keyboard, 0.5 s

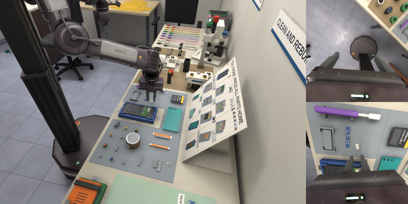R 4 609 689, 0 100 0, 100 0 -6, 21. L -265 415 1050, 0 100 0, 31 0 -95, 110. Base. Camera 652, 1 68 74, 100 -2 0

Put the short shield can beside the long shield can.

R> d5 f16 w26 q5
